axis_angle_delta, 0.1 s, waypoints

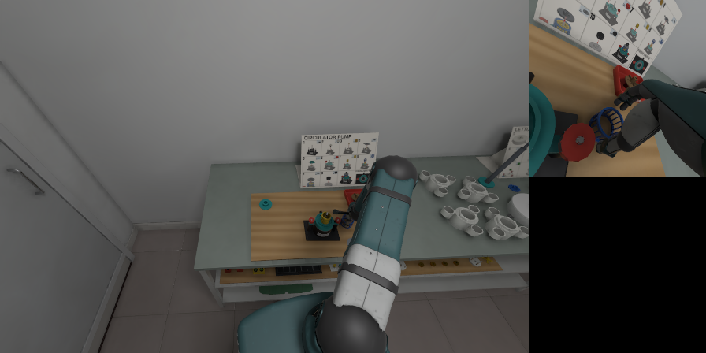R 522 -347 817, 0 0 -100, 78 -62 0, 72, tips 15 3 124, 24 91 126, 6 90 125. Camera 19 158 1739, 67 -12 -73, -18 -98 0

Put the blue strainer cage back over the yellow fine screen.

position: 0.0 0.0 -1.2; rotation: -0.63 -0.08 -0.78 0.3; gripper: 7.3; thumb: 0.0 0.0 0.0; index: 0.0 0.0 0.0; middle: 0.0 0.0 0.0
